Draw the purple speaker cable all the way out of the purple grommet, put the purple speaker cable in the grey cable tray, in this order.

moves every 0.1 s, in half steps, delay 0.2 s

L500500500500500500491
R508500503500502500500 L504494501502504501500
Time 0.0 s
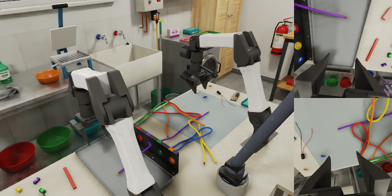C529 R565631500499600498419498441075 L447634413501600501421502439075

R519500508500508500500 L512484504502508501474
R544500518500516500500 L526464508505520503500
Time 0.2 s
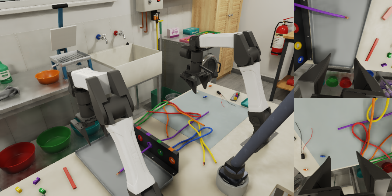C529 R565631500499600498419498441075 L447634413501600501421502439066

R574502530500526500500 L544438518508532506484
R601500541500536500500 L565420526512546508500
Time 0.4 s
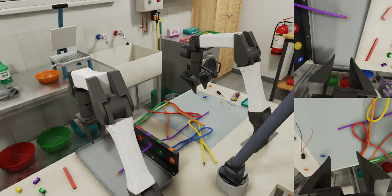C529 R565631500499600498419498441075 L448634413501600501420502440043

R615494548502542501500 L582408530515556510497
R615484552505544503500 L595414532515560510500
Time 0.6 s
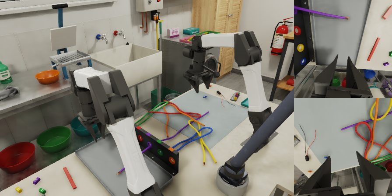C529 R570632503500600496415498447075 L451633415502600501416502445029

R612482553508542503500 L606434530512562508500
R611482547508542503500 L614458532505562506500
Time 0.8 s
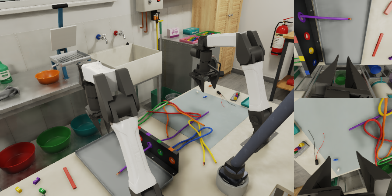C529 R579633506500600495409498458075 L457628418500600505410502456026

R609484546508540503500 L618478533504562505500
R598484541508534503500 L620486537504562505500
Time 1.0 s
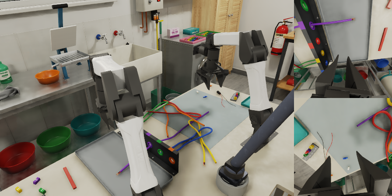C529 R588633510500600495405498469075 L465624421499600508405501470026

R577484536508526503500 L620488537504562505500
R548486529508516503500 L621492540504560505500
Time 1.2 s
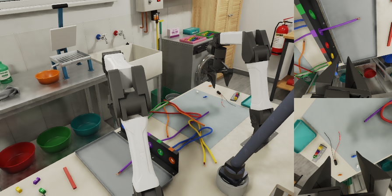C529 R597632513500600495402499479075 L475624424500600508401501484026

L617494545504560505500
L615502548503560507500
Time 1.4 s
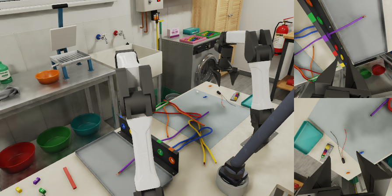C529 R603632515499600497401499488075 L485624427501600508400501499026

L610518545498560506500
L603536537493560507500
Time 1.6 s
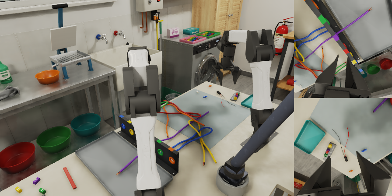C529 R605631516499600498401499490075 L494622431502599512401500514026

L589548533490560508500
L576566528489558509500
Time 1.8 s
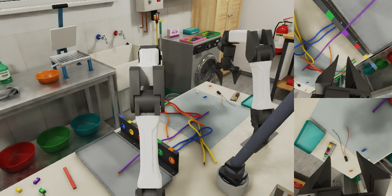C529 R605631516499600498401499490075 L504623434503599512404499528026

L561586525489558509500
L550602522488558511500
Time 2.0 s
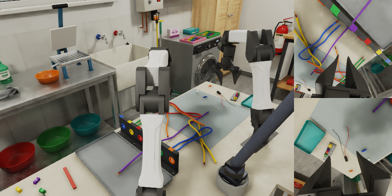C529 R605631516499600498401499490075 L511626437504599510409499541026

L547612527489556509500
L538612526490552508500
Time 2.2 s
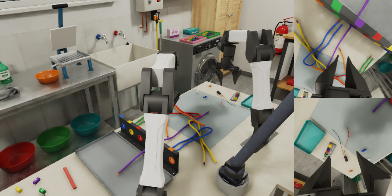C529 R605631516499600498401499490075 L517631437503600506415500552026

L530600523493542507500
L518576520495532507500
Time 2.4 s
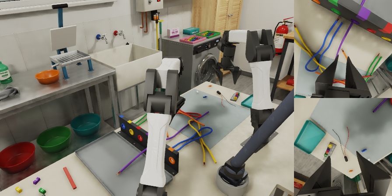C529 R605631516499600498401498490075 L520637438503600503422500562026

L509550516
hold
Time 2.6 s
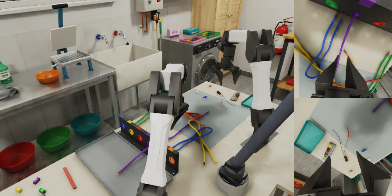C529 R605631516499600498401498490075 L523644439502600500428501569026

hold
hold
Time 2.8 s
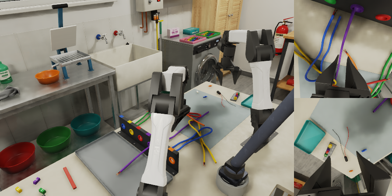C529 R605631516499600498401498490075 L524646440502600500431501572026

L504528505
L508536506
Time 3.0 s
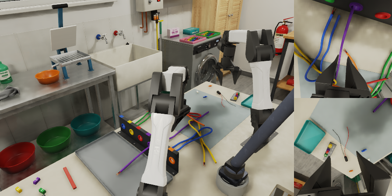C529 R605631516499600498401498490075 L524646441502600500431501573026

L520548506
L527562507
L530572506
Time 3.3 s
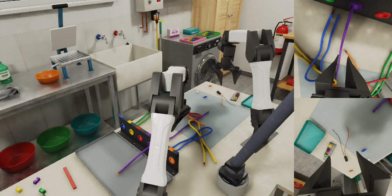C529 R605631516499600498401498490075 L524646441502600501431501573026

L525576505
L517578504
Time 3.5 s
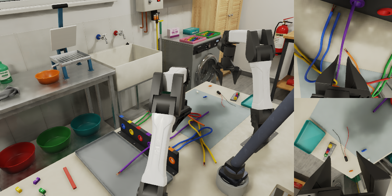C529 R605631516499600498401498490075 L525648441501600501432500574026

L509574504
L505566503
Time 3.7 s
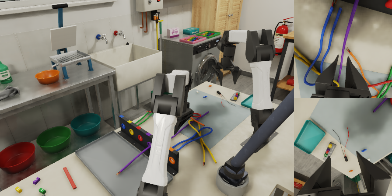C529 R605631516499600498401498490075 L528652441501600500434501575026

L502554504
L502544504
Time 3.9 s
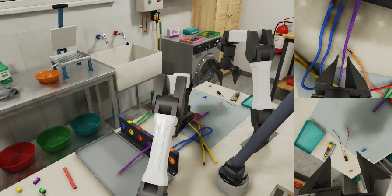C529 R605631516499600498401498490075 L529656441501600500434501575026

hold
hold
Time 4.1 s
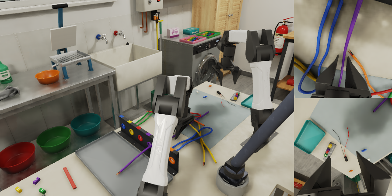C529 R605631516499600498401498490075 L529658442501600500434501575026

L502540504499498502475
hold
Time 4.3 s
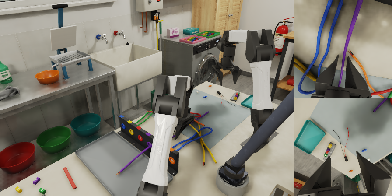C529 R605631516499600498401498490075 L529658442501600500434501575026

hold
hold
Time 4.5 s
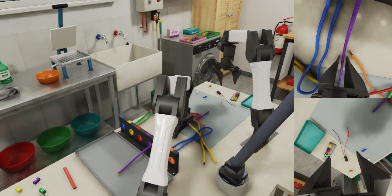C529 R605631516499600498401498490075 L528658442500600501434499575009

L505540496
hold
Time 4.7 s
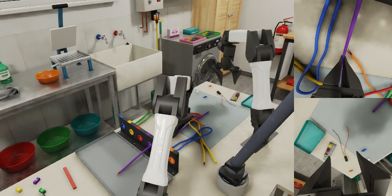C529 R605631516499600498401498490075 L528658442500600501434499575006

hold
L505530496
L506516499
L504490501
L503462502
L503432507501498498500
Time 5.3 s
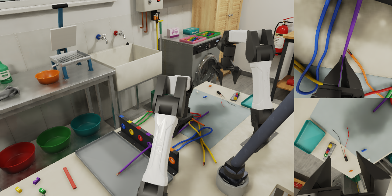C529 R605631516499600498401498490075 L528658442500600501434499575006

L501408506504498498500
L498396499511500495500
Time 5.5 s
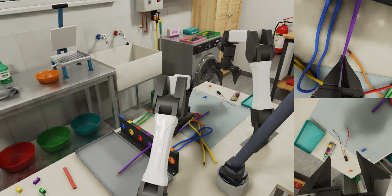C529 R605631516499600498401498490075 L528655443500600501434499575006

L499380494516500494500
L497362493524500490500
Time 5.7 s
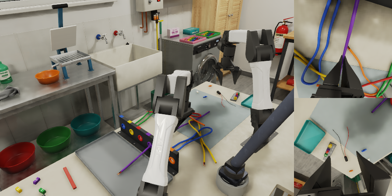C529 R605631516499600498401498490075 L528650444500600503433498575006

L498342496532500488500
L499332497536500486500
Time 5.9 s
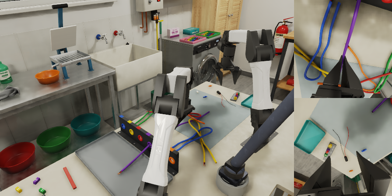C529 R605631516499600498401498490075 L528646444501600505433497575006

L501334496539500486500
L501342496538500487500
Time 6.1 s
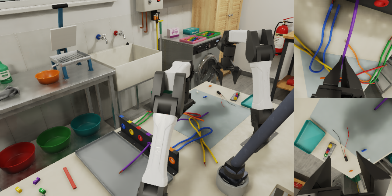C529 R605631516499600498401498490075 L528637444503599512433493574006

L502350494536500486500
L506354499537500485500
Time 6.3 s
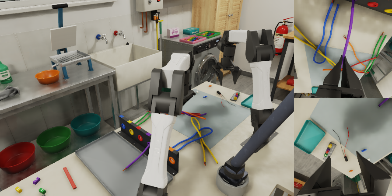C529 R605631516499600498401498490075 L529626445506598521433488573006

L511356502539500483500
L520360509540500477500
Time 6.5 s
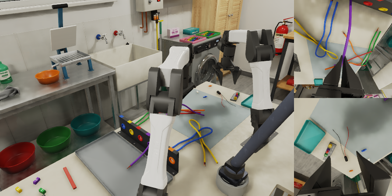C529 R605631516499600498401498490075 L529617445509595528433485572006

L532362517540500470500
L545366523541500462500
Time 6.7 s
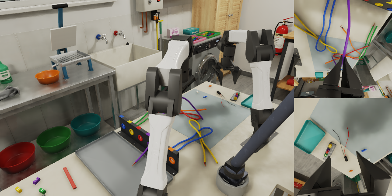C529 R605631516499600498401498490075 L529609446511592536432481571006

L556368531542500456500
L565370540543500452500
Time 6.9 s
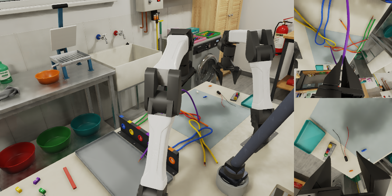C529 R605631516499600498401498490075 L531601448516588544431478569006

L571372549545500449500
L576372560548502445500
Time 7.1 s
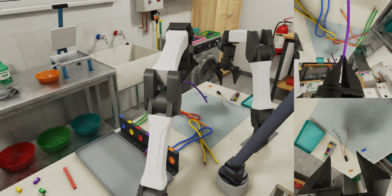C529 R605631516499600498401498490075 L533594450522583551429478567006

L577380561545502449500
L572396554539502454500
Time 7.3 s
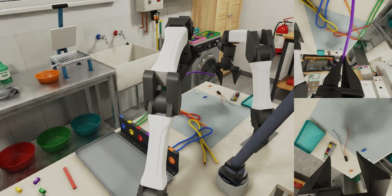C529 R605631516499600498401498490075 L537587453529576558427478565006

L562410548533502460500
L555436540526502467500
